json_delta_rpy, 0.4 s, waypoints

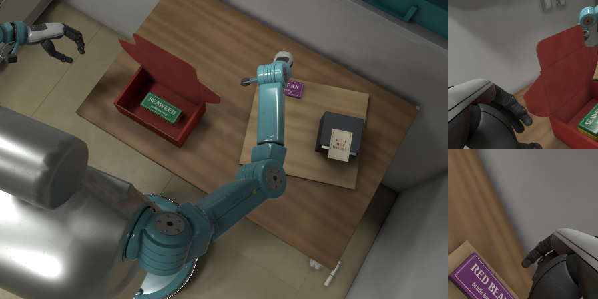R 637 -312 99, 2 -24 -97, 99 13 -1, 45, tips 15 6 125, 15 87 126, 6 44 74. L 420 253 212, -5 -47 -88, -87 46 -19, 26, tips 15 -26 124, 21 -67 125, 4 -67 125. Base. Camera 34 -368 1328, 25 11 -96, 38 -92 0

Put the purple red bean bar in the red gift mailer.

{"right": {"position": {"x": 5.3, "y": -2.2, "z": -1.6}, "rotation": {"roll": -0.7, "pitch": -0.3, "yaw": 0.7}, "grip": 0.46, "thumb": {"thumb_x": 0.0, "thumb_y": 0.3, "thumb_z": 0.0}, "index": {"index_x": 0.0, "index_y": -0.1, "index_z": 0.0}, "middle": {"middle_x": 0.0, "middle_y": 0.0, "middle_z": 0.1}}, "left": {"position": {"x": -0.2, "y": -0.1, "z": -0.1}, "rotation": {"roll": -0.1, "pitch": 0.0, "yaw": 0.0}, "thumb": {"thumb_x": 0.1, "thumb_y": 0.6, "thumb_z": 0.1}, "index": {"index_x": 0.0, "index_y": -0.1, "index_z": 0.0}, "middle": {"middle_x": 0.0, "middle_y": 0.6, "middle_z": 0.3}}, "base": {"forward": -0.2, "left": -0.1, "turn_left": 0.0}}
